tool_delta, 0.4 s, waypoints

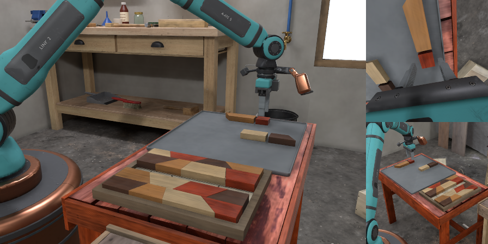R 289 312 1110, 0 100 0, 43 0 90, 55. Camera 926, 0 30 95, 100 1 0

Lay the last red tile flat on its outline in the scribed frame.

R500500518
